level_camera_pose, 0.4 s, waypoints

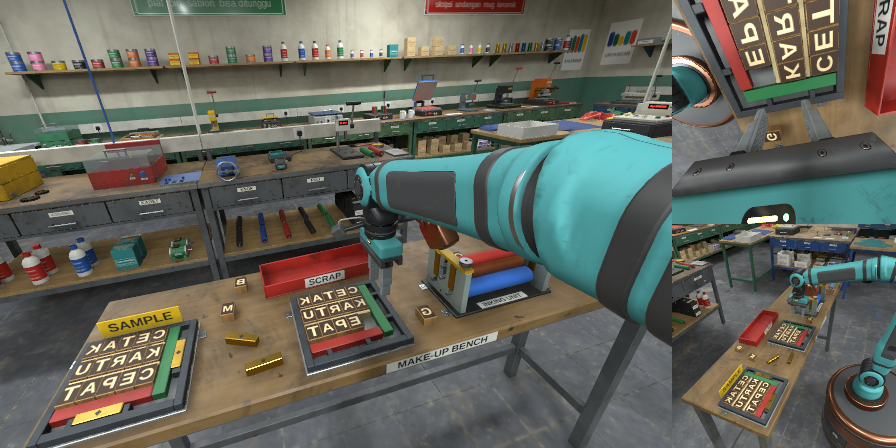R 75 404 543, 0 100 0, -29 0 96, 48. Camera 498, -2 43 90, 100 5 0
R519601386500600500471500596048

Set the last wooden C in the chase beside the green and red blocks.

R541586403500600500471500596052
